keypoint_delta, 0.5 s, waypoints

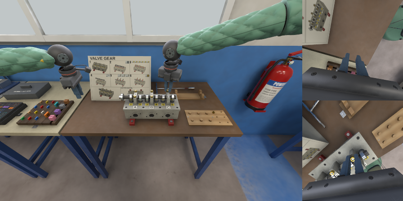R 95 368 545, 0 100 0, 90 0 -44, 12. L -386 380 510, 1 100 0, 9 0 -100, 21. Base. Head 0 39. Camera 532, 0 64 77, 100 0 0

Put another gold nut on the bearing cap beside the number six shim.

R500501497528501508472501496 L501500500498499500499499500 B500500500
